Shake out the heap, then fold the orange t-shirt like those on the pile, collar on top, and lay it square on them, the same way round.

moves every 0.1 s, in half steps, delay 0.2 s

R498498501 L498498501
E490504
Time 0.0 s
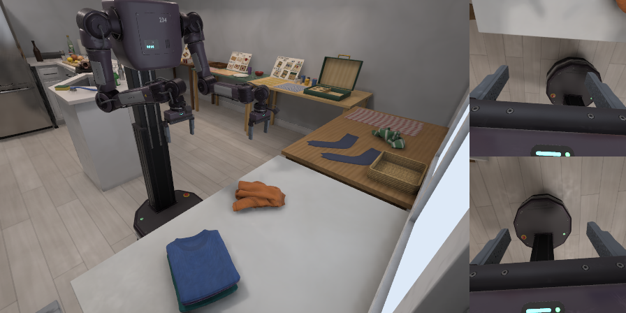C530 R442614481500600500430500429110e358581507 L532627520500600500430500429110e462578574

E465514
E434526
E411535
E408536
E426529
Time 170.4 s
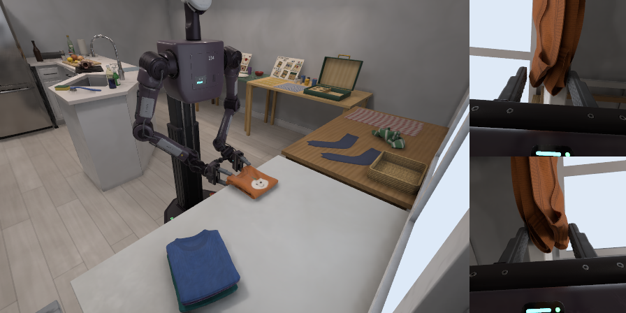C530 R499671481584500446500400500058e391615503 L522671505556500417500600500059e496615612

R499500501500500500497 L499498501500500500497
hold
R499498501500500500497 L499498501500500500497
hold
R499498501500500500497 L499500501500500500497
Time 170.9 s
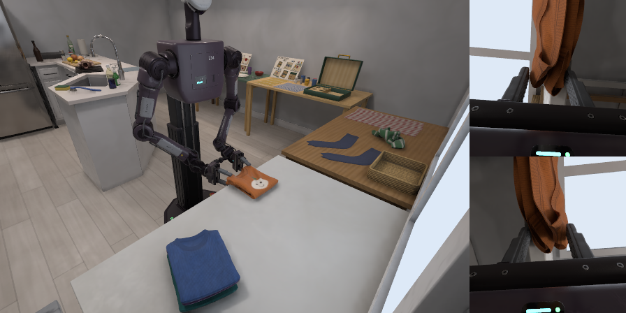C530 R499671481584500446500400500052e391615503 L522671505556500417500600500053e496615612

hold
R499500501499500499497 L499498501500500500497
hold
R499498501500500500497 L499498501500500500497
hold
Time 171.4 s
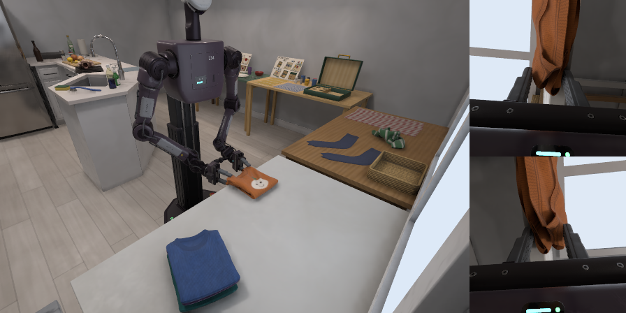C530 R499671481584500446500400500043e391615504 L522671505556500417500600500044e496615612

R499500501500500500497 L499500501499500499497
hold
R500498503500500500497 L500498500500500500497
hold
R499498501500500500497 L499498501500500500497
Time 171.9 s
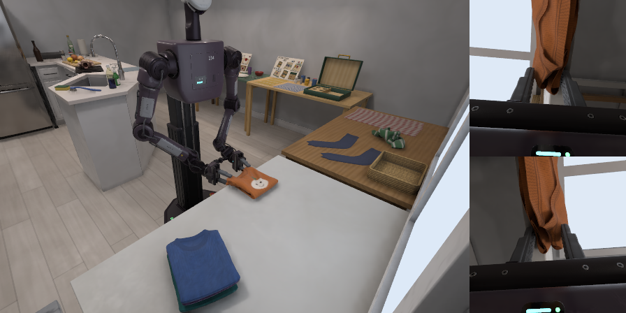C530 R499671481584500446500400500037e391615504 L522671505556500417500600500038e495616612

hold
R499500501500500500497 L499500501500500500497
hold
R500498500500500500497 L499498501500500500497
hold
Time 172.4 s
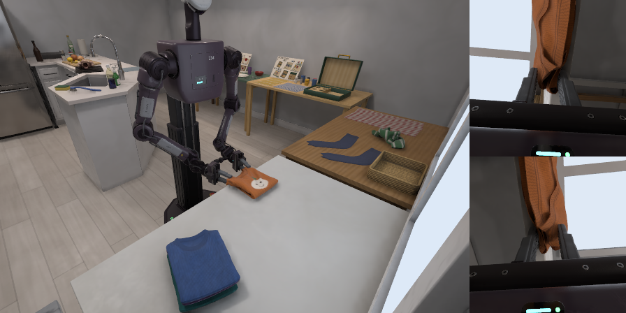C530 R499671481584500446500400500028e391615504 L522671505556500417500600500029e496615612

R499498501500500500497 L499500501500500500497
hold
R499500501499500499497 L499498501500500500497
hold
R499498501500500500497 L500498503499500499497
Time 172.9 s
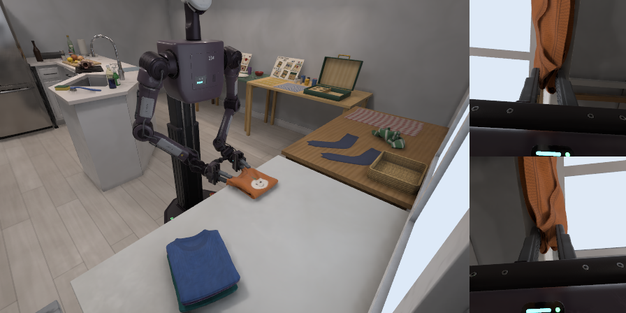C530 R499671481584500446500400500022e391615503 L522671505556500417500600500023e496615612

hold
R499498501500500500497 L499500501500500500497
hold
R499500501500500500493 L499498501500500500493
R499500501500500500493 L499498501500500500493
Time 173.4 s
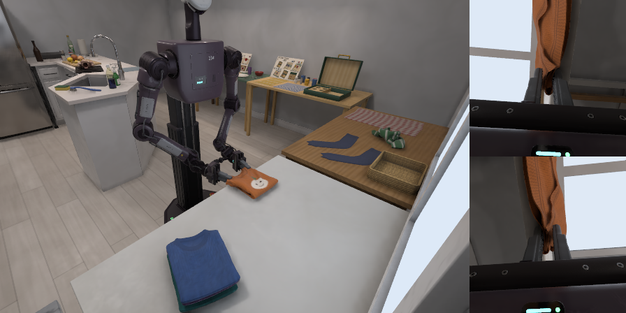C530 R499671481584500446500400500013e391615504 L522671505556500417500600500015e496615612

hold
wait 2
R499486501501500501500 L499486501501500501500
R499472501503500503500 L500472500503500503500
R500466500504498504500 L500464500504500504500
R500464500504500504500 L500462500504500504500
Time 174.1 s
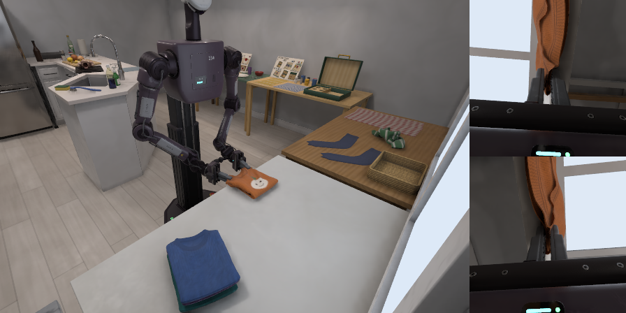C530 R499670481584501446501400499007e390615503 L522670505556501417499600500009e496615613

R501462499506500506500 L500462500506500506500
R503460497507500507500 L501460499507500507500
R504458496507500507500 L506458494507502507500
R509456494507500507500 L509458492507500507500
R510456490507500507500 L510456490508500509500
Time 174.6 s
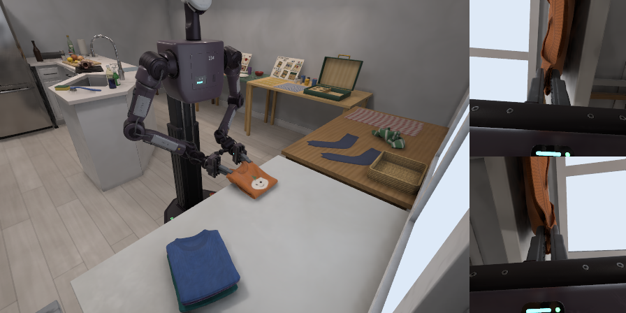C530 R499660480584509447506400494007e383611496 L523660504556508417494600506009e502612620

R510456487508500509500 L513456490508500509500
R513458487510500510500 L513456487508500511500
R514456486511500511500 L514458486510500513500
R517456483513500513500e500490472 L517458483511500511500
R519458482513500513500e506494472 L519458482513500513500
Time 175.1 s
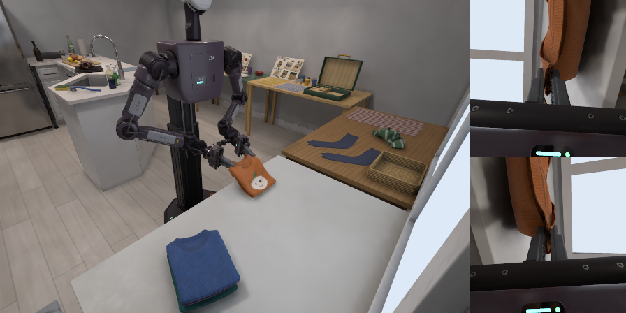C530 R502649478583519448514402487007e379608490 L526649502554519418487598513009e508608625

R521460479511500511500 L520460480513500513500
R523462480511500511500 L523460480513500513500e527500485
R523464478513500513500 L523464478513500513500
R526468475513500513500 L526468475513500513500
R529470472513500513500 L529470472513500513500
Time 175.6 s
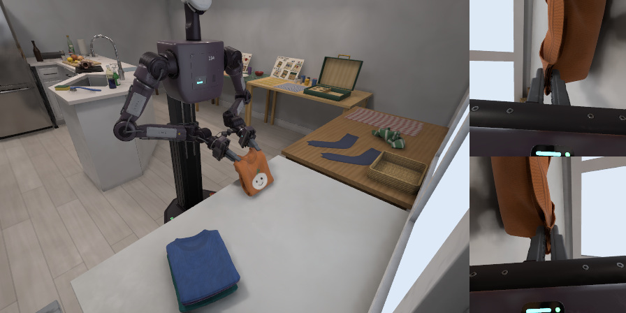C530 R508638472580534451525406476007e381606484 L531638496551535421475594525009e514608623

R531472472513500513500 L530470471513500513500
R530472473513500513500 L529472472513500513500
R529472472514500511500 L529474472511500514500
R529472472511500511500 L529472472510500513500
R529472472511500511500 L529472472510500510500
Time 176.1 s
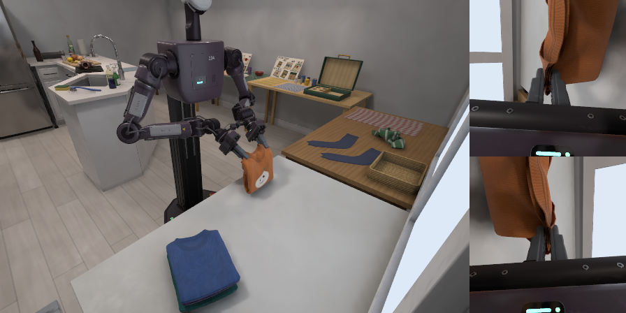C530 R517629464574552457538415463007e388607478 L540629487545552427462585537009e520609615

R527474473510500510500 L527474473510500510500
R526474475510498510500 L527474476510502510500
R524472479508498509500 L521472479508502509500
R519472485508500509500 L517472483508500509500
R516468487507500507500 L514468486507500507500
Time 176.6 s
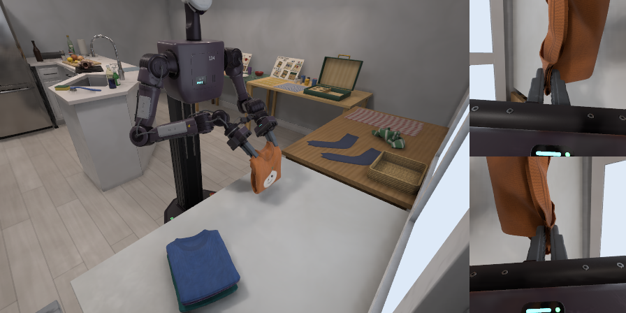C530 R525621455568563463546424455007e402614484 L548621479539563433454576545009e515615601

R513466490506500506500 L511466489506500506500
R510464490506500506500 L509464489506500506500
R507464493503500506500 L507462490504500504500
R507464496504500504500 L506464494504500504500
R503466497504500504500 L503466497504500504500
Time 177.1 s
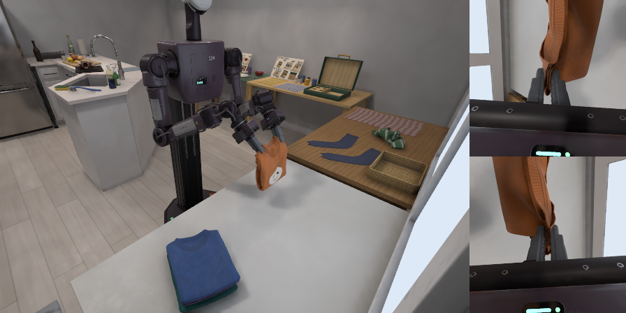C530 R529613451563570468551430450007e422618497 L553613475534570437448570550009e505618583

R500478500 L500480500
L499492501
R499498501
L499498501
hold
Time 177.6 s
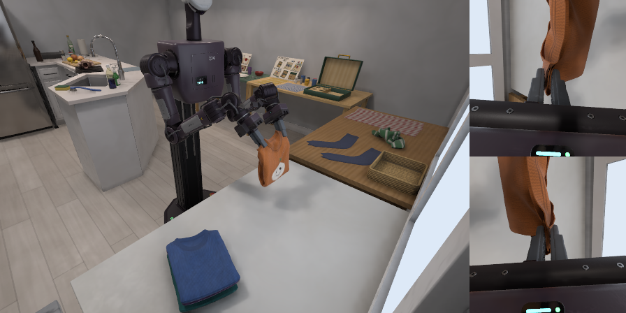C530 R531607450561573469553433448007e432617501 L554607474532573439447567552009e502617574

hold
hold
hold
hold
hold
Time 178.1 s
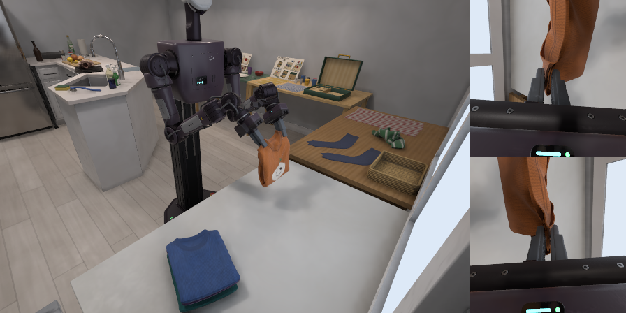C530 R531607450561573469553433448007e431617500 L554606474532572439447567551009e502617574

hold
hold
hold
hold
hold
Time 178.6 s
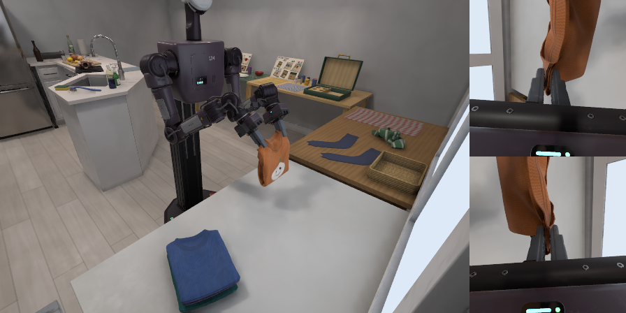C530 R531607450561573469553433448007e431617500 L554606474532572439447567551009e502617574

B503497497
B509491492
B516482486
B523474479
B530468473
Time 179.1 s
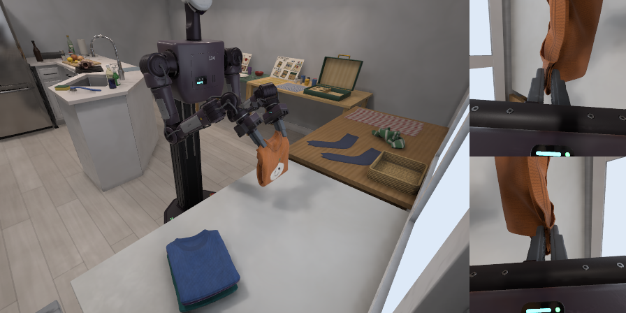C530 R530606448561573468553433448007e431617498 L553606471532572439447567552009e502617571

B535463469
B539458466
B541454463
B542452461
B543452460
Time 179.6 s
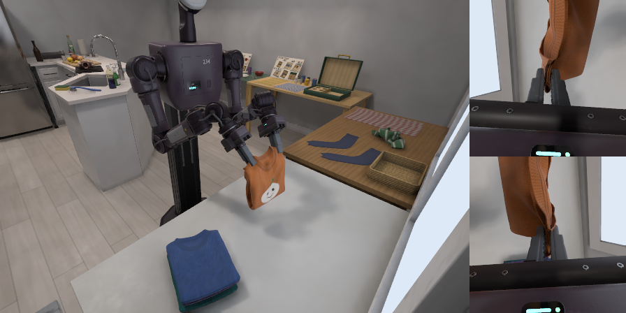C530 R516607412557573462547433442007e423617474 L542607434525573436453567557009e501617539

B543453460
B541455462
B537458466
B533463470
B528469474
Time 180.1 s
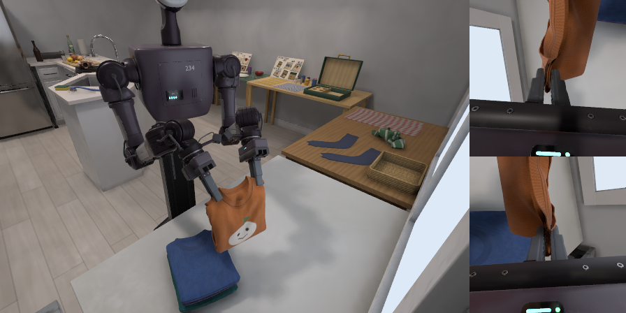C530 R491607371552573455538433436007e406617443 L520607389516573433461567563009e494617494

B522476480
B516483486
B509491492
hold
hold
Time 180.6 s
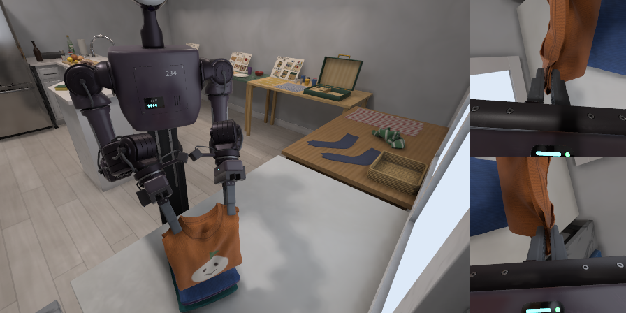C530 R470607343547573450531433433007e394617425 L500607357509573432468567567009e486617469

B500500500
hold
hold
hold
hold
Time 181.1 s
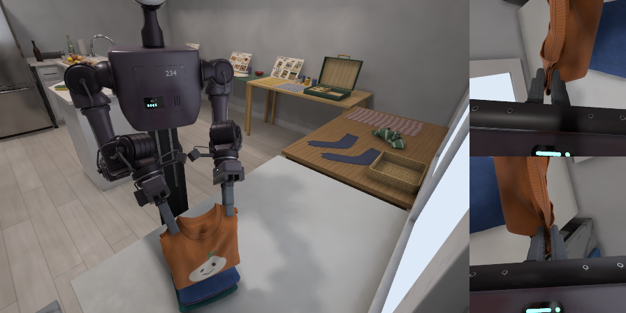C530 R468606342546573449531433433007e394617424 L499606356508572432468567567009e486617467

hold
hold
hold
hold
hold
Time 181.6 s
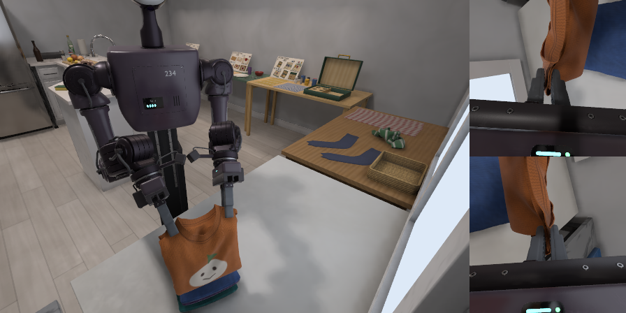C530 R468607341546573449531433432007e394617424 L498606355508572432469567567009e486617467

hold
hold
hold
hold
hold
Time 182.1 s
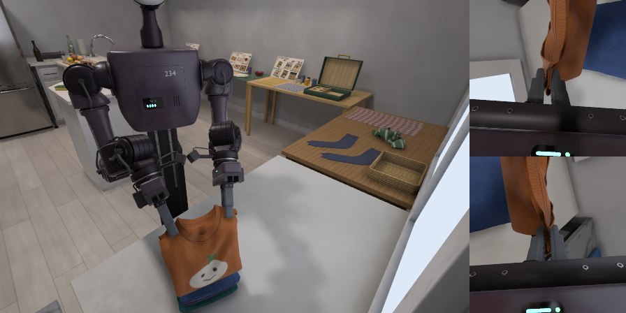C530 R468607341546573449531433432007e394617424 L498607355508573432469567567009e486617467

hold
hold
hold
hold
hold
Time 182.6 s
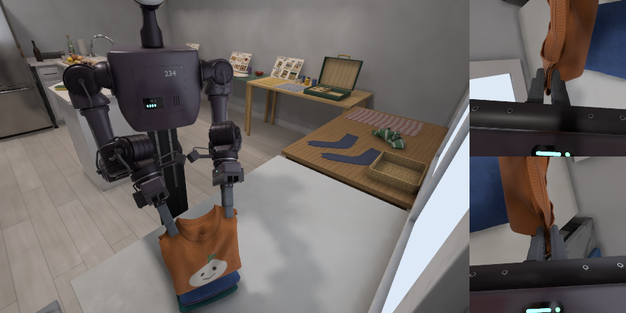C530 R468607341546573449531433432007e394617424 L498606355508572432469567567009e486617467

hold
hold
hold
hold
hold
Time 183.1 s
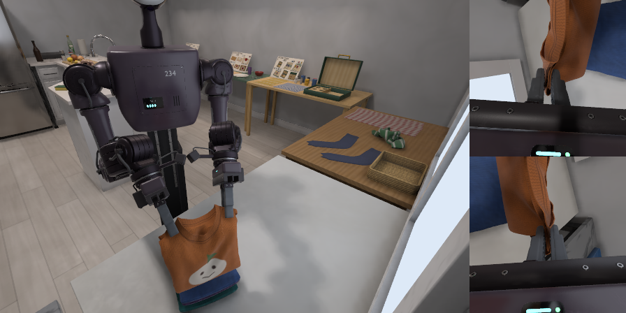C530 R468607341546573449531433432007e394617424 L498606355508572432469567567009e486617467

R504500495 L504500495
R509502489 L510502487
R511506485502500501500 L512506483502500501500
R510508483 L510508483502502501500
R508510486 L508510486
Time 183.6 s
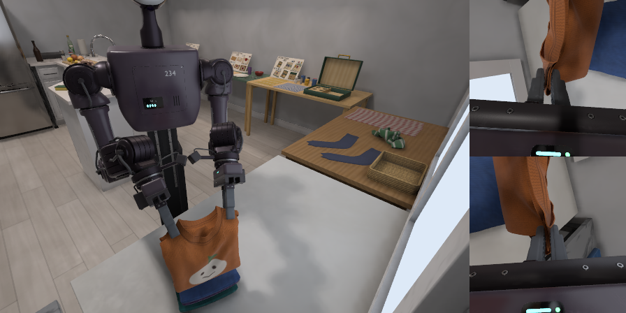C530 R469607340546573449531433432007e394616423 L499607354508573432469567567009e486617466

R506512492502502501500 L507514490502500501500
R504516495 L504516495
R502520495502500501500 L503518497502500501500
R498522499502500501500 L500522500
R498520504502500501500 L498520504
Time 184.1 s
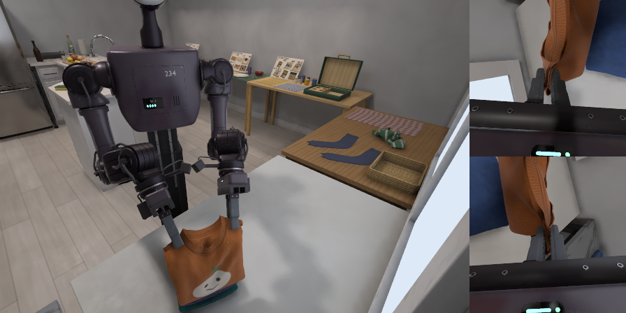C530 R472610336545574450531434431007e394615419 L502610350507574433468565569009e485616463

R497518507 L497518507
R495512511 L496514509
R496506509 L496506509
L498500505
L499500502502500501500
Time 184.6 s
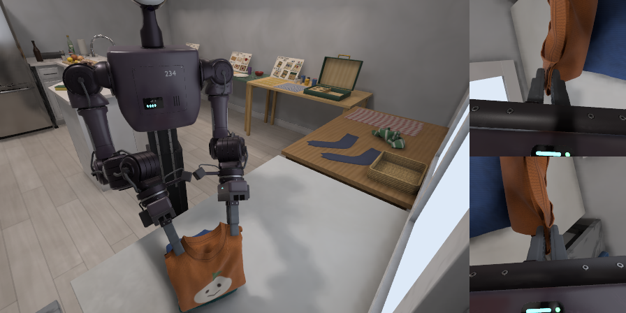C530 R471616336545575451532436430007e391616420 L502617350507574433468565569009e487617466

hold
hold
L499496502
hold
hold
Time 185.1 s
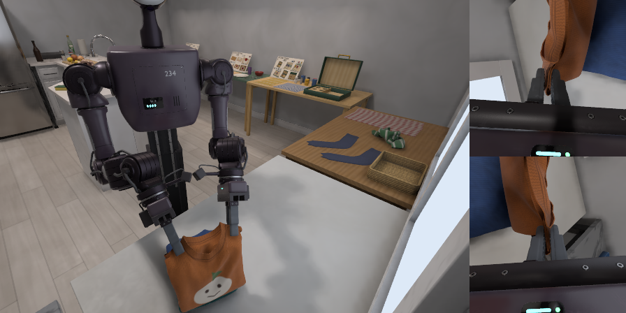C530 R471617337545575451532436430007e391616420 L502617351507575434468564570009e486617466

hold
hold
R494502508498500499500 L496504509498500499500
R490508517496500498500 L490508517495500498500
R487510523495500498500 L487510523495500496500
R489510524495500498500 L487510525495500498500
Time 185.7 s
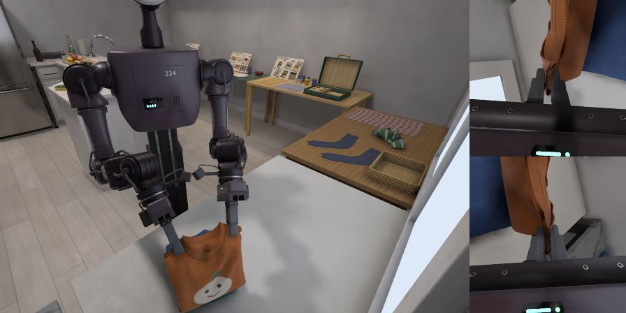C530 R471618338545574451531435431007e389616420 L501617351507574433468565569009e486617467

R490512522493500497500 L487514523495502498500
R487516523493500497500 L487516523495502498500
R487516523493500497500 L487516523493500497500
R488516525493500497500 L488516525491500496500
R488516525493500497500 L488518525491500496500
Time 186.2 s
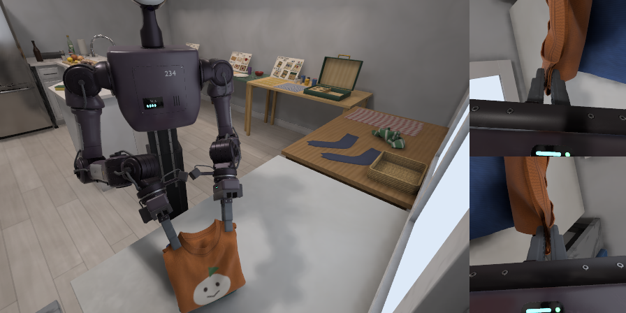C530 R467621344547570446530430435007e375617421 L498621358509570429470570565009e493618478

R488520527491500496500 L488520525491500496500
R488522525491500496500 L488520525491500496500
R488522525492500494500 L488522525491500496500
R490522526492500494500 L488524525491500496500e530484531
R489522528491500496500 L488522525491500496500e522486528
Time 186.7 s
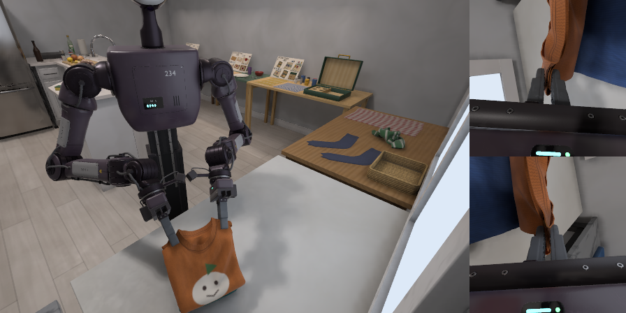C530 R465626350549564441527425440007e356611416 L495626364512564424473576559009e508615491

R488522525489500495500 L488522525489500495500
R488524525489500495500 L488522525489500495500
R489524524489500495500 L488524525489500495500
R489522524487500494500 L489524524489500495500
R489522524487500494500 L489522524489500495500
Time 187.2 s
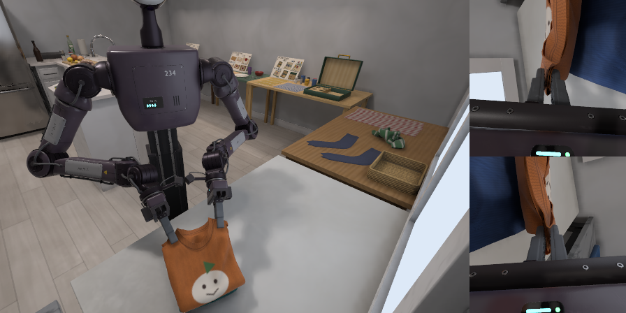C530 R462634357553555435523417449007e346606413 L492634371514555418477583551009e515610499

R489522524488500497500 L491522524490500493500
R489522524488500497500 L492522523490500493500
R492520523489502495500 L490522522489500495500
R493520521490502493500 L490520522489500495500
R493518521491500496500 L490518522489500495500
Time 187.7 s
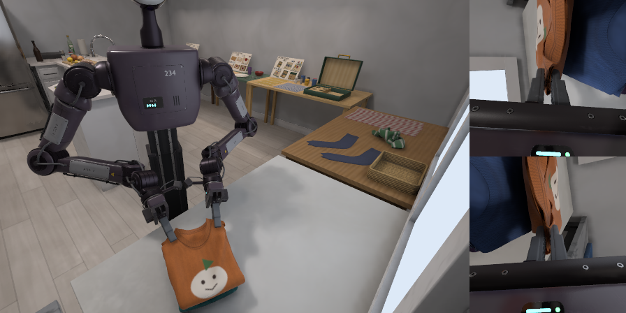C530 R459640363555545429520411458007e344606417 L489640377517545413481589542009e514609505

R491518520491500496500 L491516520489500495500
R491516520491500496500 L492516518491500496500
R492514518491500496500 L493514516491500496500
R494512517493500497500 L493514515493500497500
R496508509495500498500 L495508511
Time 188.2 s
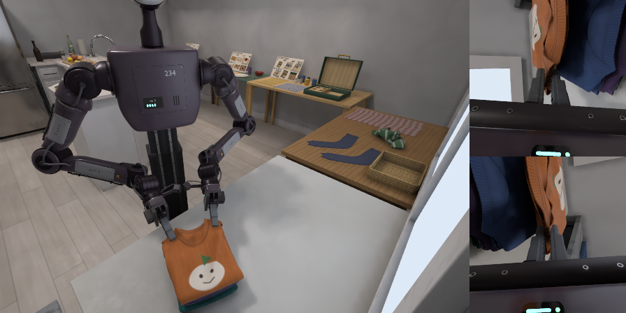C530 R457645369556536426516407466007e343607421 L487646382519536409485593534009e513608510

L498502505498500499500
L499498502
hold
hold
R499502506 L498502504
R498506508502500501500 L498506505
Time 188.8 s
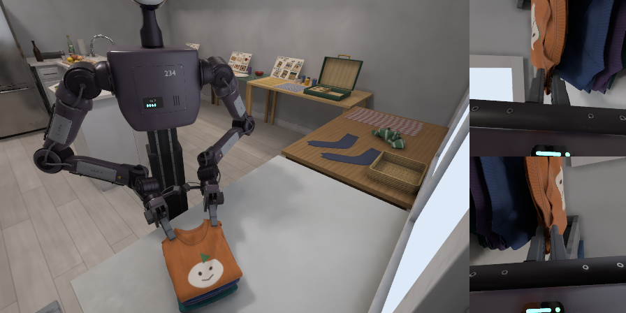C530 R456647370557533425514406469007e343607423 L487647384519533408486594531009e512608511

R496508509 L496508509502500501500
R496508509 L498510510
R497510507502500501500 L498510508
R498508508 L497508507502500501500
hold
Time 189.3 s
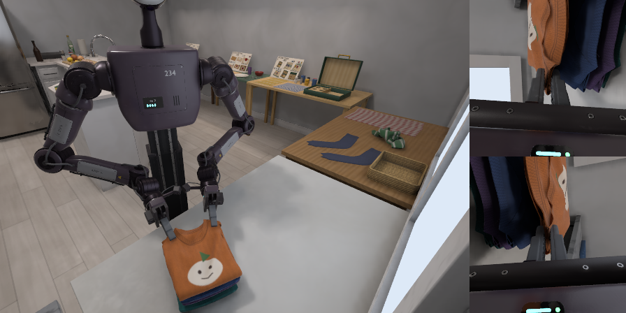C530 R455649372557534425515406468007e343608424 L486649385519534408486594532009e511608511

hold
hold
hold
hold
hold
hold
hold
hold
hold
R499500502
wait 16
R499498502500500500531 L499500502500500500529
hold
L499498502
hold
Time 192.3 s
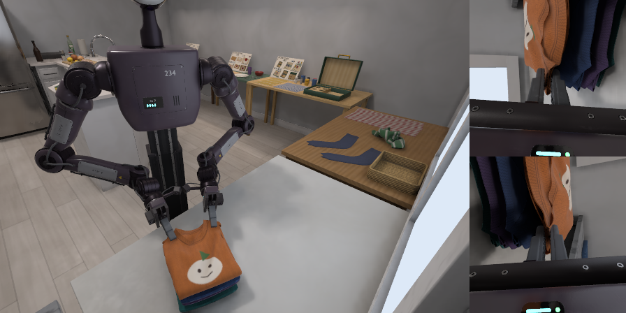C530 R455650372556535425515407467007e343608424 L486650386519535408485593533009e511608512

hold
hold
hold
hold
hold
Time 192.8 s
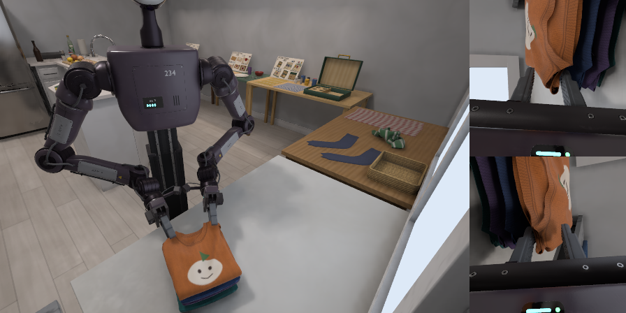C530 R455650372556535425515407467038e343608424 L486650386519535408485593533037e511608512

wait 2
R485498519 L495500526
R470498541 L488498550
R462498553 L483498565
R461498557 L483498567
R465498552 L485498561
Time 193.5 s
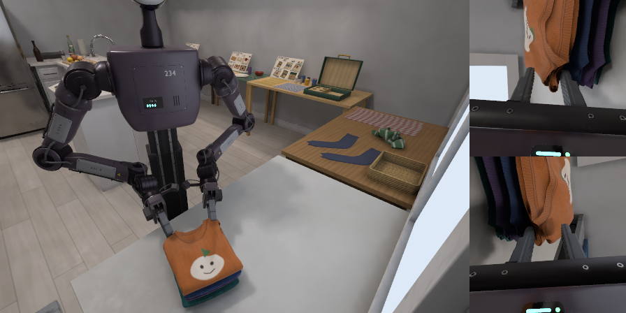C530 R451650378557535425515407467038e341606426 L484650393519535408485593533038e512606515

R469498543 L487498551
R482500525 L493498530
hold
R500500500 L500500500
hold
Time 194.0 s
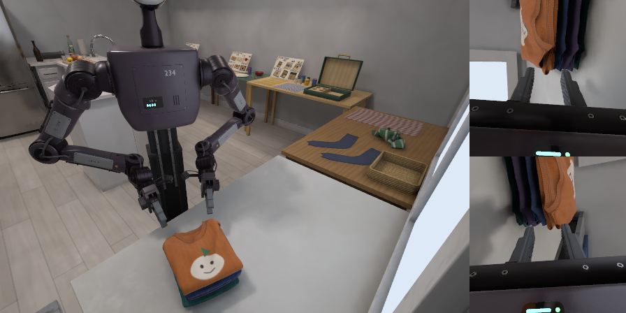C530 R444650389556535425515407467038e335603431 L481650406519535408485593533038e513601524

hold
hold
Le511502490
Le527502475
Le536502466
Le535502463
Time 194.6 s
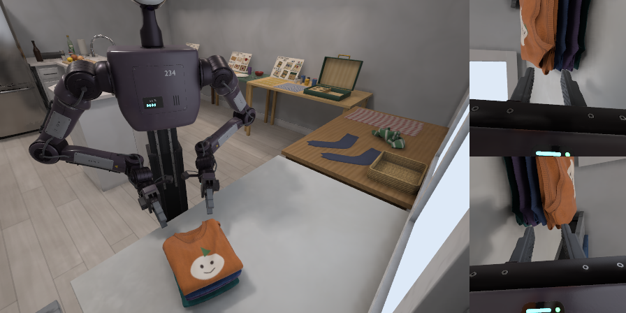C530 R444650389556535425515407467038e335603431 L481650406519535408485593533038e513601523

Le533502462
Le529500461
R492494507500500500540 L499494511500500500540e525494474
R478484519500500500540 L500484529498500499540e518486499
R466472526500500500540 L501472542498500499540
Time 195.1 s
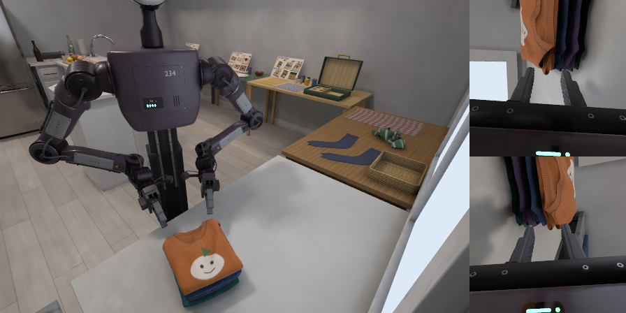C530 R444650389556535425515407467038e335603431 L481650406519535408485593533038e523602512

R459464527498500499539 L504466548500500500540
R457462522 L512462545500500500529
R458458514500500500500 L523456537
R459456508 L532454532502500501500
R457452502502500501500 L533452533
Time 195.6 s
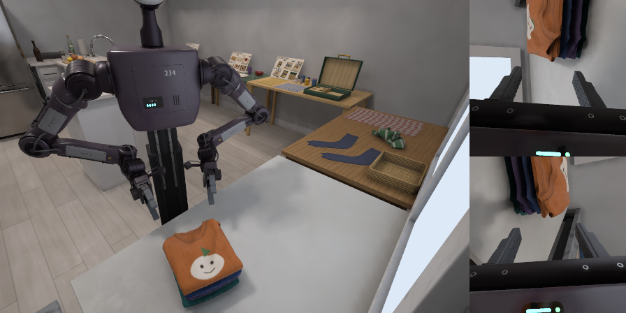C530 R435642394556535425515407468080e327596432 L483643416519535408485593533078e528595516

R455450497 L532452532
R455450493 L531452528
R463458490 L528458521
R477474492 L518472515
R487484494 L510484507
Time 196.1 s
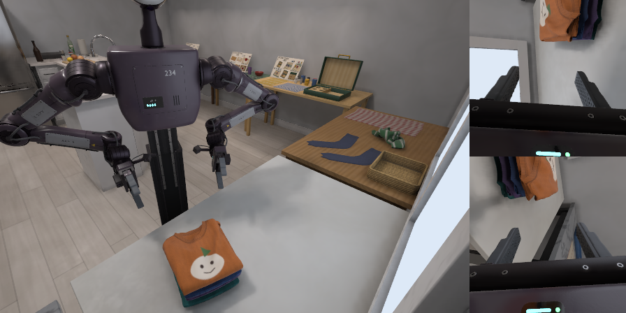C530 R424630395556536426516407466080e317581426 L491631424518536409485593534081e539579520

R493486497501500498500e499488478 L508488506
R498486499e511496452 L506488505500500500500e517488486
R495488498e520498437 L506488505e522488477
R484492491e520490437 L511488505e518486480
R486496492499502502500e511490461 L506494505e512492488
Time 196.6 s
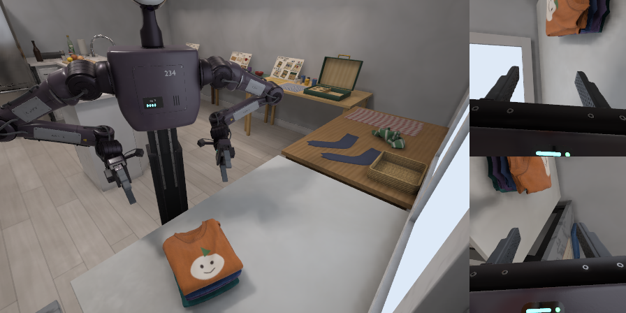C530 R419624393557536426515407466080e315576418 L495624427518536409485593534081e544572519

R494498499e503498488
hold
hold
hold
hold
